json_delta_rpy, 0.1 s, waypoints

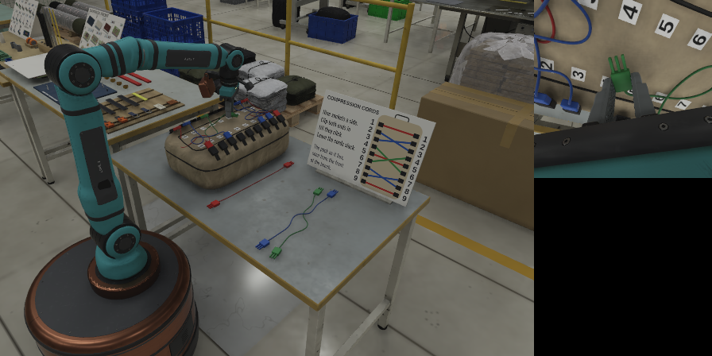R 574 196 187, -3 7 -100, -58 -81 -4, 22. Camera 107 -1217 884, 34 76 -56, 91 -41 0

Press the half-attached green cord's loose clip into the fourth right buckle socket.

{"arm": {"position": {"x": 29.7, "y": -42.0, "z": 21.5}, "rotation": {"roll": 13.1, "pitch": 13.1, "yaw": -19.3}, "grip": 0.00}}
